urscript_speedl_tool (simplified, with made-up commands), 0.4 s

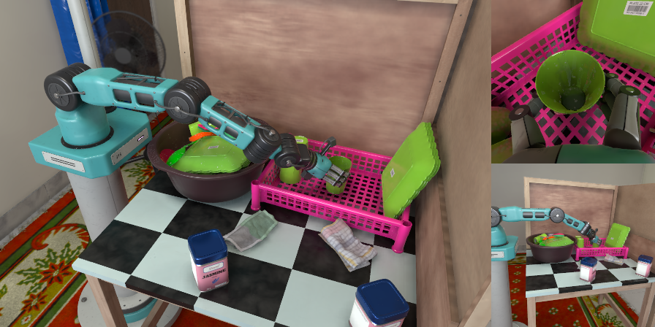R 275 682 905, 76 57 31, 38 0 -93, 60, tips 0 -40 122, 19 35 123, 0 35 123, -19 32 123. Camera 775, -1 58 81, 100 1 0

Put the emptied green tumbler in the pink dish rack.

speedl(in_tool([-0.005, 0.001, 0.005, 0.00, 0.00, 0.00]), a=5)
rq_move(147)
set_thumb([0.000, 0.000, 0.000])
set_index([0.000, 0.000, 0.000])
set_middle([0.000, 0.000, 0.000])
set_ring([0.000, 0.000, 0.000])
